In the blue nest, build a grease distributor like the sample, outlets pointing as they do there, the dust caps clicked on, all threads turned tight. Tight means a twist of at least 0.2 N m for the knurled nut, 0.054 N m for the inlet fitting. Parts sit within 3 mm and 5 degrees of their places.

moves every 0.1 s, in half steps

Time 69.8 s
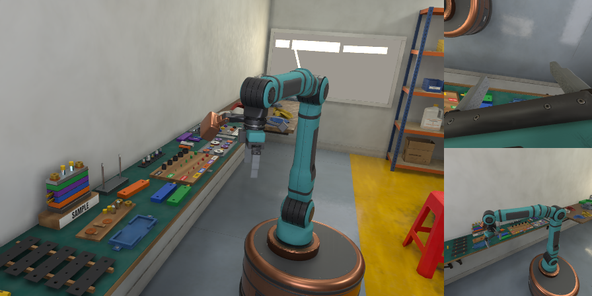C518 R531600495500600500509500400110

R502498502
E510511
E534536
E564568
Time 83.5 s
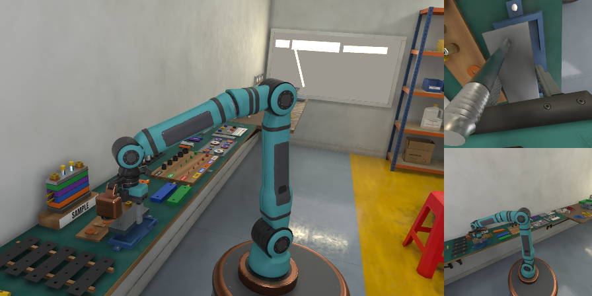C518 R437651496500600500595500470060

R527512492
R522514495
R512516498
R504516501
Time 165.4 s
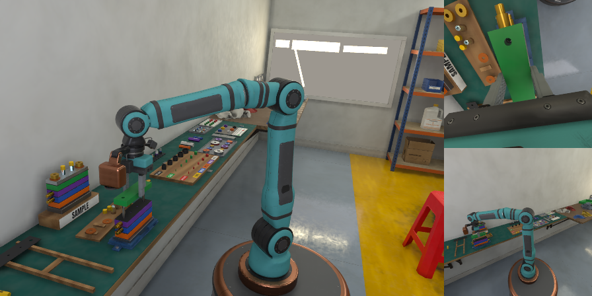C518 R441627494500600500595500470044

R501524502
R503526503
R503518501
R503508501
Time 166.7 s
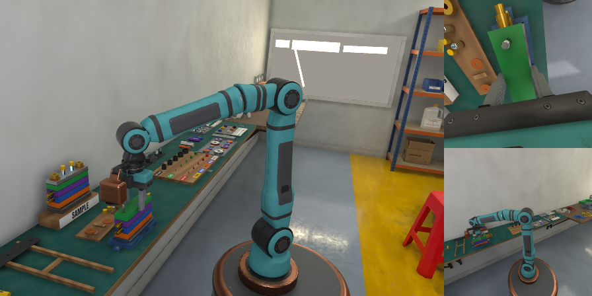C518 R441638494500600500595500470044

hold
R501498502500500500512
hold
hold
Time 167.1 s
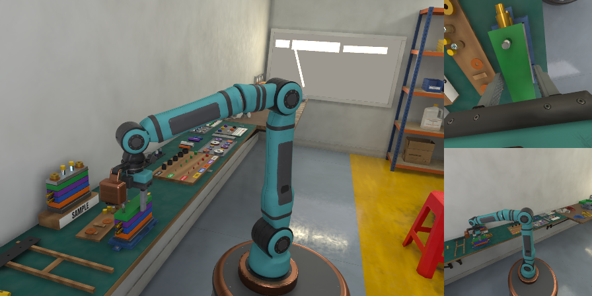C518 R441639494500600500595500470056

R503498501
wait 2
R503476501
R497452499
R473422488
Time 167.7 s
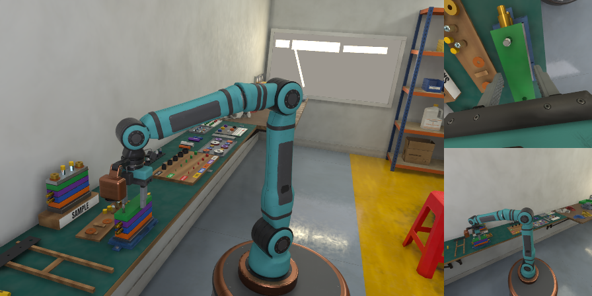C518 R441634494500600500595500470056

R444410474
R401426453
R374452439
R354480430
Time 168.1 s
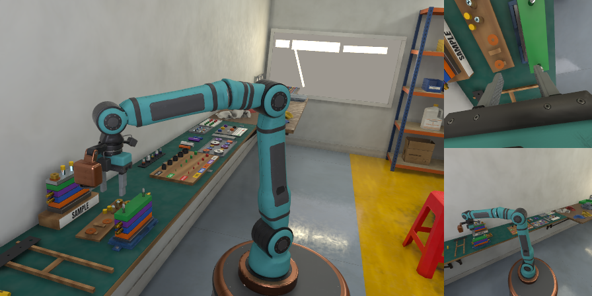C518 R424622486500600500595500470056

R349498428
R349510428
R349520428
R349530428
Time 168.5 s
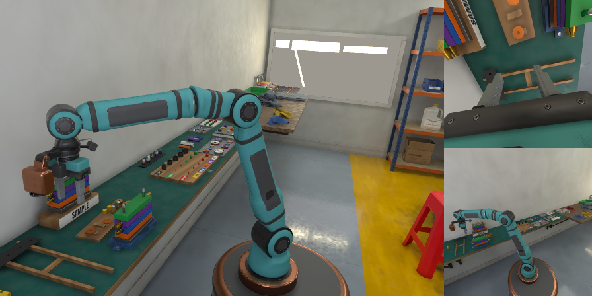C518 R397624473500600501595500470056

R352540429
R357556432
R367570437
R394586450
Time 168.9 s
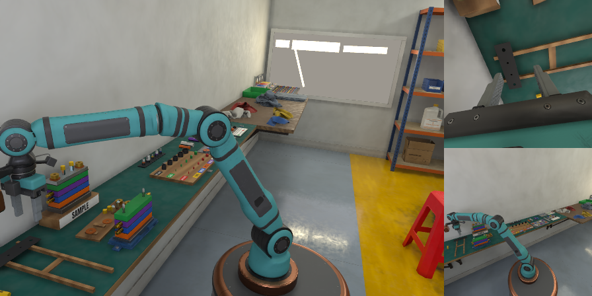C518 R373634461500600501595500470056

R424592465
R459580484
R484560495
R496532501
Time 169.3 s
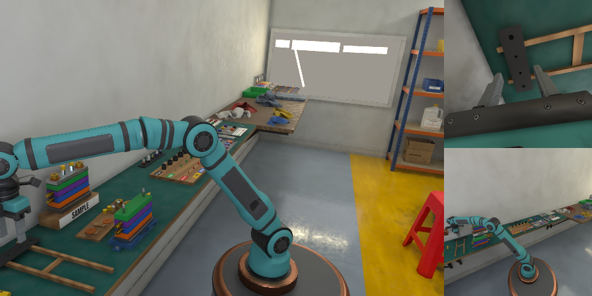C518 R365648457500600501595500470056

R501514502
hold
hold
hold
R503508501
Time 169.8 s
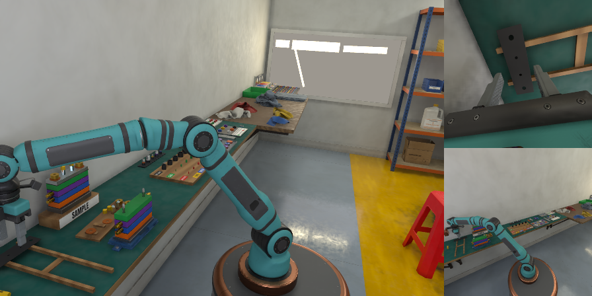C518 R365649457500600500595500470056

R503522501
R502534499
R502540499
R503532501
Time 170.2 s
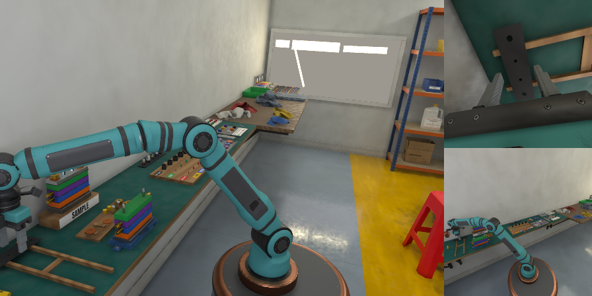C518 R365656457500600501595500470056

R503522501
R501510504
hold
hold
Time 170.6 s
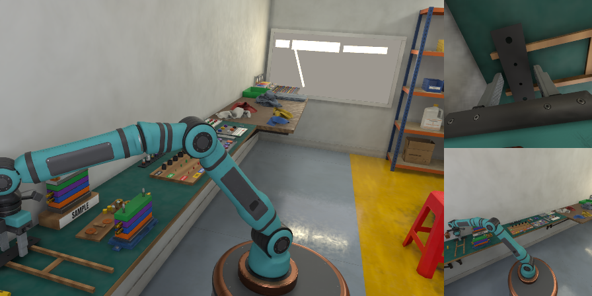C518 R365658457500600500595500470056

R503496501500498500483
hold
hold
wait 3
R501476502498502501500
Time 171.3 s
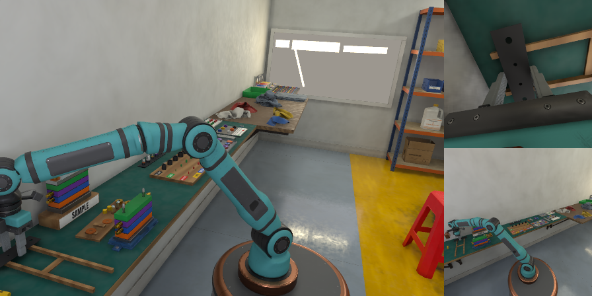C518 R365658457500600501596500471043

R505454503
R525420513
R552402526
R587400544500500500500
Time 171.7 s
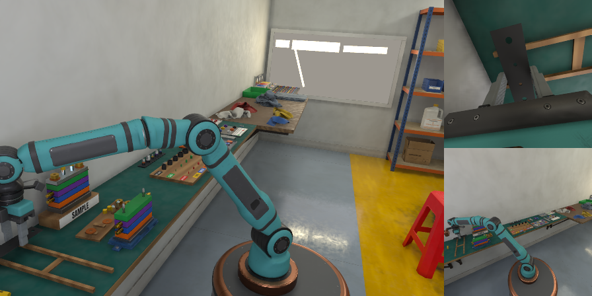C518 R368648458500600500595500470043

R612410555
R627428565
R634438567
R637448568
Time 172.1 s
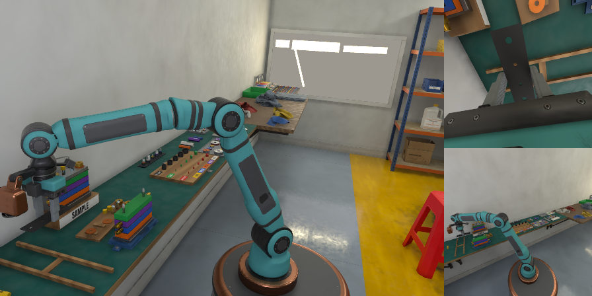C518 R386636467499600500595501470043

R639452569
R639456569
R642460571
R642464571
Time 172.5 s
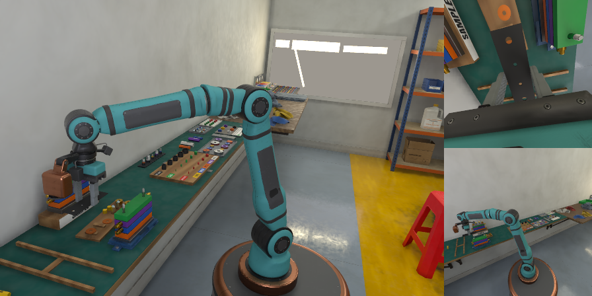C518 R410628479499600500595501470043

R639470569
R627478563
R609488554
R577502539
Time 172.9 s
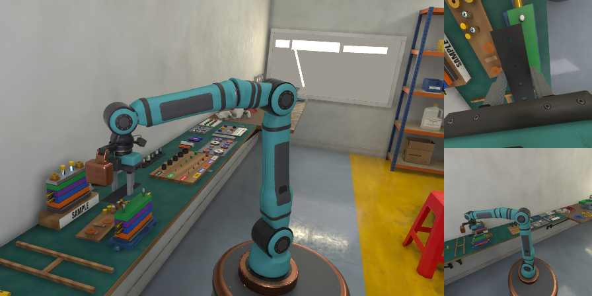C518 R435623491499600500595501470043

R548514525
R523514512
hold
hold
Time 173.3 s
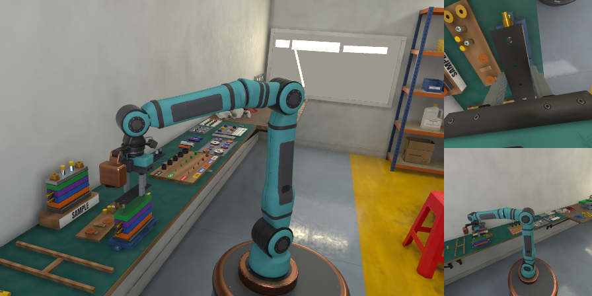C518 R441626494500600500595500470043

hold
hold
R500502500
R497510499
R497518499
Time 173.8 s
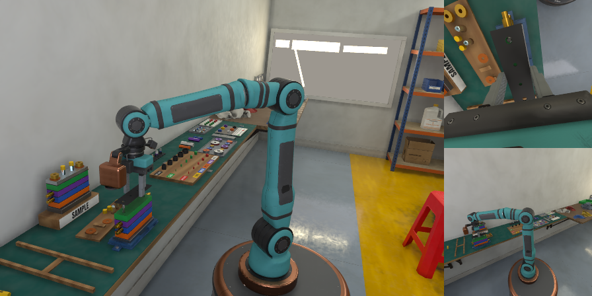C518 R441627494500600500595500470043

R500522500
R503526501
R503528501
R501520502
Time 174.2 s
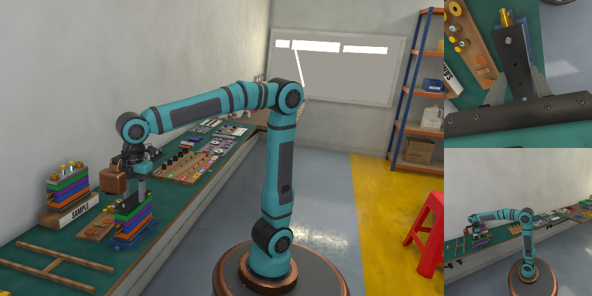C518 R441632494500600500595500470043

hold
hold
R503498501
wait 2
R503502501
R503508501
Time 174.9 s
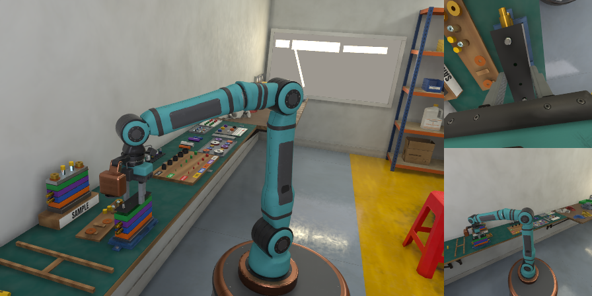C518 R441633494500600500595500470043

R501512502
R501512502
hold
hold
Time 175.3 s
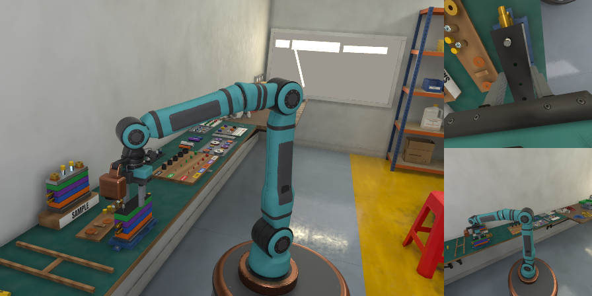C518 R441635494500600500595500470043

hold
R503500501500500500513
hold
hold
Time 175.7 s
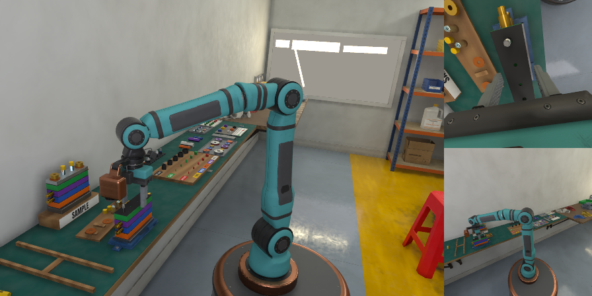C518 R441635494500600500595500470056

hold
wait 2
R504482511500502500500
R508468527
R520466569500508500500
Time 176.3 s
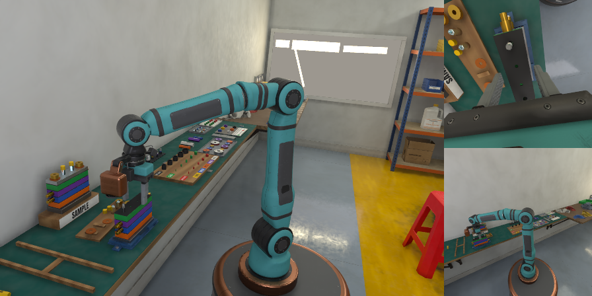C518 R442632496500600500595500469056

R529474610500512500500
R538486646500516500500
R541492657500518500500
R545496661500520500500
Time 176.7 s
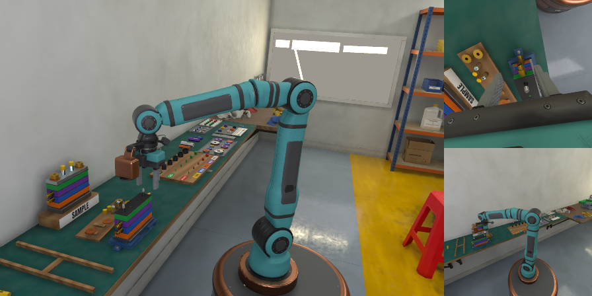C518 R448630520500600499592500460056

R544498662500522500500
R545498662502524499500
R545500663503524501500
R545500662503526501500
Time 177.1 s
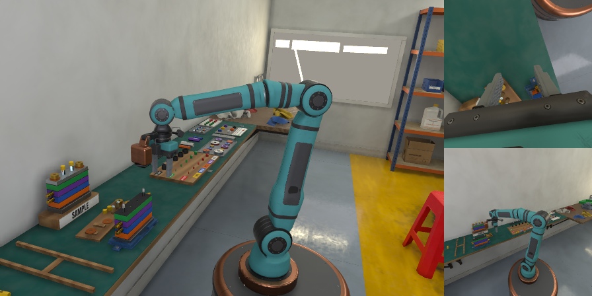C518 R455630548500600499585499448056

R543502663503526501500
R543502663502528499500
R543502663503528500500
R544502663503528500500
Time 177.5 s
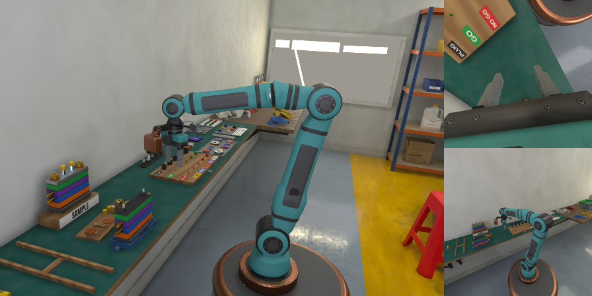C518 R462631576500600499575499434056

R545504663503528500500
R543504663503528500500
R543504663503530500500
R542504664504530498500
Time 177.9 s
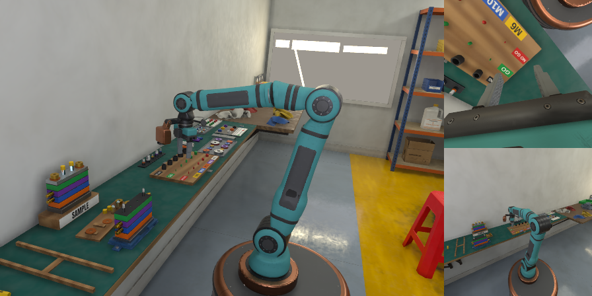C518 R470631604499600499563499422056

R544504665504532498500
R545504665503530500500
R545504663503532499500
R545506662501530498500
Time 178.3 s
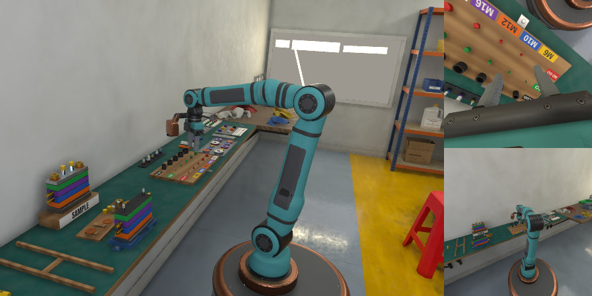C518 R476632629499600499549500413056

R544506663501532498500
R544508663503530499500
R545506665503530499500
R546506664503530499500
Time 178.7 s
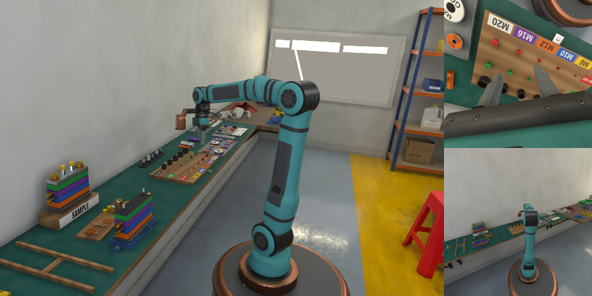C518 R484634660499600499530499405056

R543506665503530499500
R544508663502530499500
R543508663502530499500
R544510661502530498500
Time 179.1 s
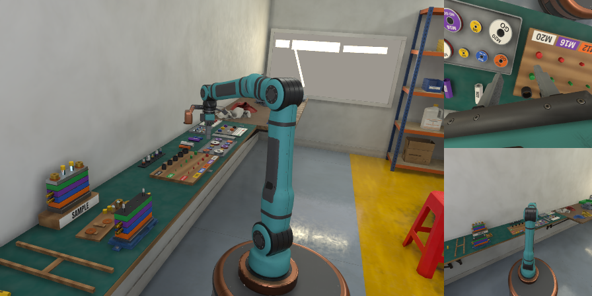C518 R492635688499600499512499401056

R543510662502528498500
R544510661502526498500
R545510663502526500500
R543512663502526500500
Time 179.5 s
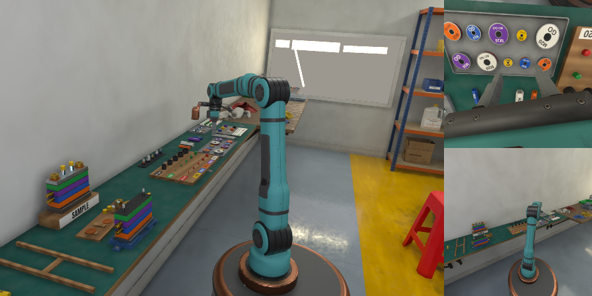C518 R499637716499600499496499400056

R544514663502524500500
R544514662502524498500
R544516660502522498500
R544518660502522500500
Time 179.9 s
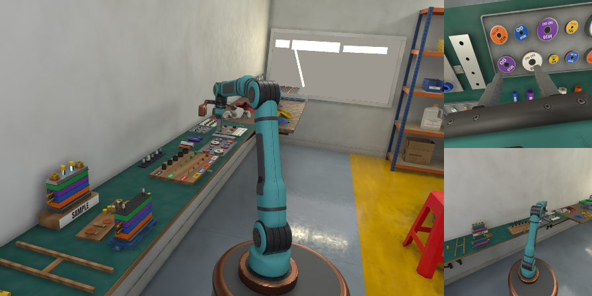C518 R506640744500600499481499402056

R541522657502520500500
R540528643502518500500
R533532620502514500500
R521538579502508499500
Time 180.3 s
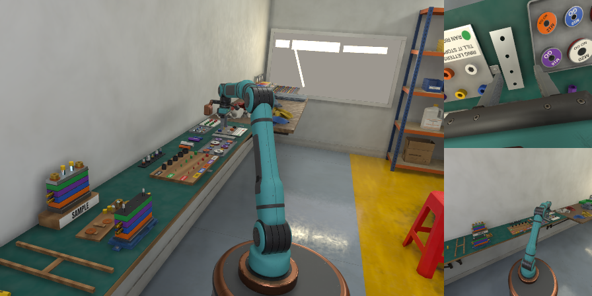C518 R512645768500600499471499404056

R512538542
R506526513
hold
R501500498
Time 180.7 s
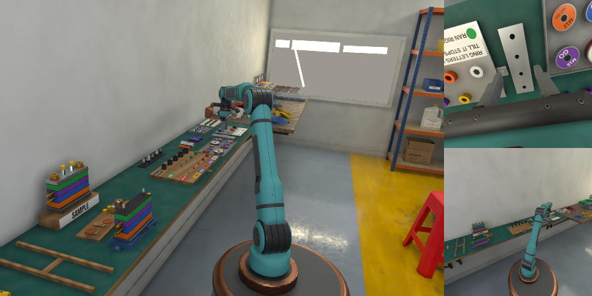C518 R513649772500600500471500404056

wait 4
R503496497
R503496495
hold
hold
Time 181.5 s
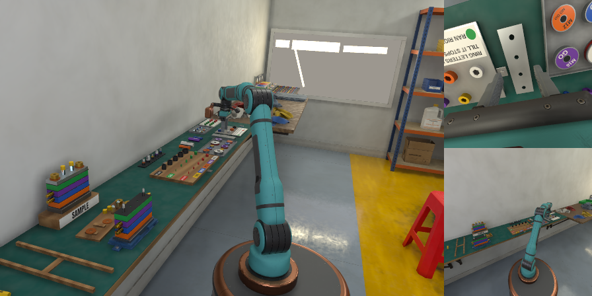C518 R513649771500600500471500404056

hold
R511510495
R520522492500502500500
R524540490
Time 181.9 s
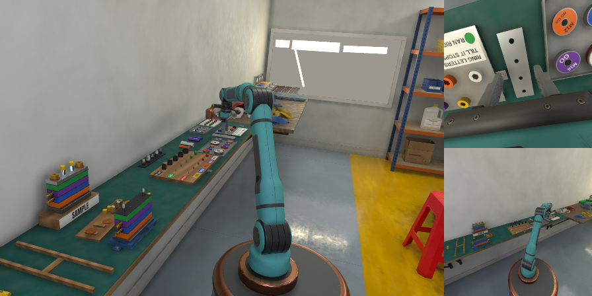C518 R515652771500600500470500405056

R519550492
R511548494
R505534496
R504516499
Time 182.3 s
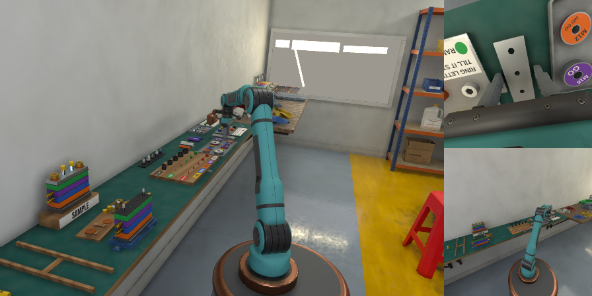C518 R517660770500600500470500405056

hold
hold
R501498497500500500460
R501496497500500500460
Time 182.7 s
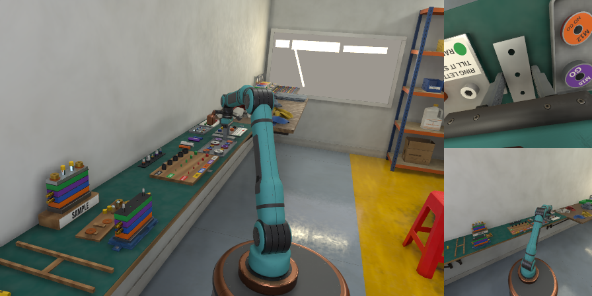C518 R517661770500600500470500405044

R501496497500500500460
R501496497500500500490
R501496497500500500490
R501496497500500500490
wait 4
R502476499
R502450499
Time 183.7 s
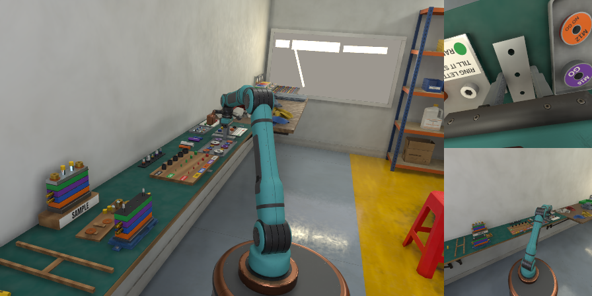C518 R517659770500600500470500405044

R501406497
R501372491
R499348484
R496340474
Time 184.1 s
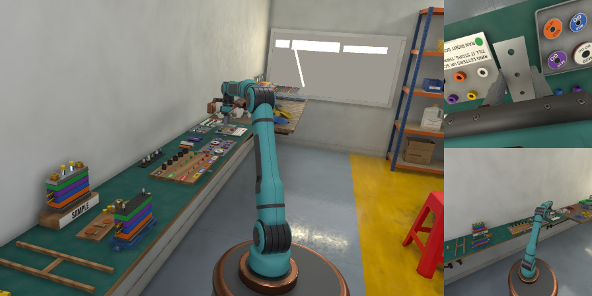C518 R517638768500600500470500405044

R492340461
R488342447
R482350430501498502500
R480358416501496502500
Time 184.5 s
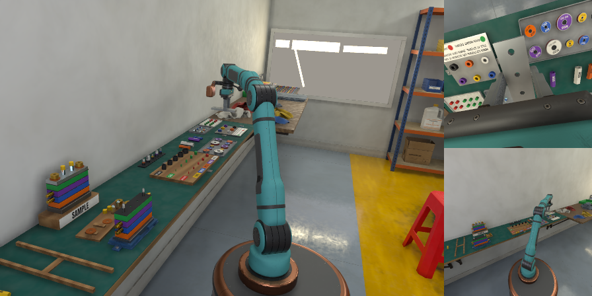C518 R514611759500600500470500404044

R475368401500490500500
R473378391500486500500
R469390380500480500500
R469400372498478501500
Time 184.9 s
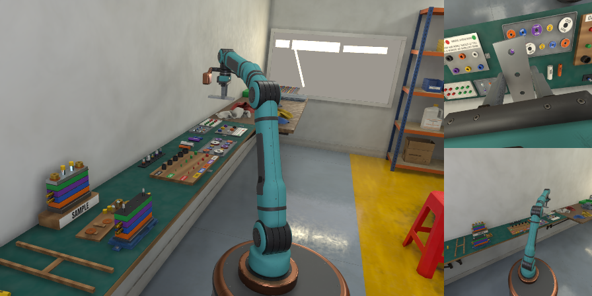C518 R509591740500600501479501402044

R467412364498476500500
R463420360498474500500
R463430354500472502500
R463436351500472502500
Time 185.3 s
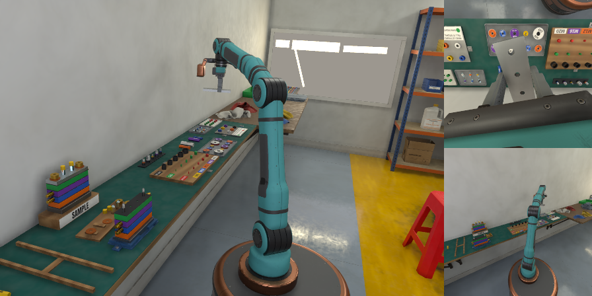C518 R502578716500600500495500400044

R461444348500470502500
R460450347498470500500
R459458345498468500500
R460462345498468500500
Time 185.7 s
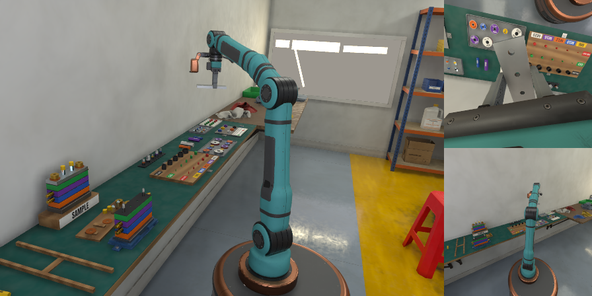C518 R495569689501600500514500401044

R459468344500466502500
R459472343500466502500
R459478342500464502500
R459480339498464501500
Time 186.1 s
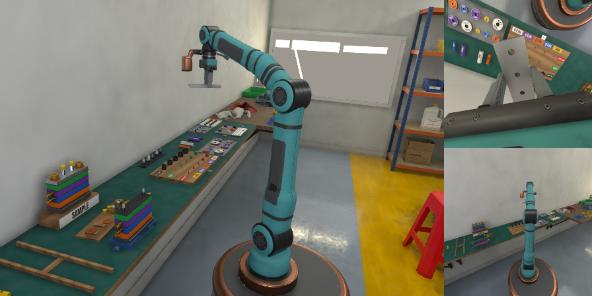C518 R489565665500600501532501405044

R458486341497464501500
R458488341497466501500
R457492341499466502500
R458496340499464502500
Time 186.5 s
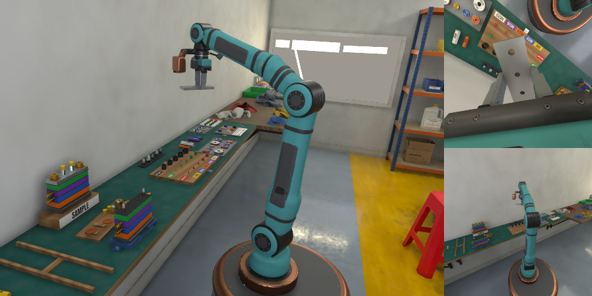C518 R480564635500600501553501415044

R459498338499464502500
R458502340497464501500
R456506339497466500500
R456510341497466500500
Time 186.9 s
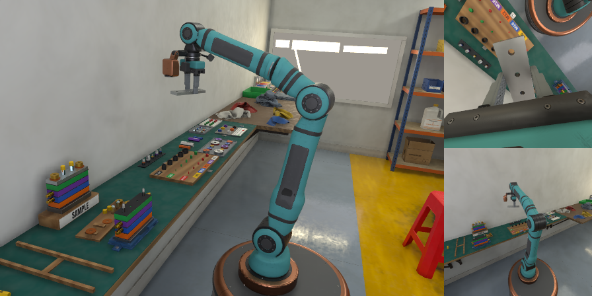C518 R473564607500600501570500429044

R458512340499468501500
R457516341499468501500
R457520341498470501500
R457524343497470500500
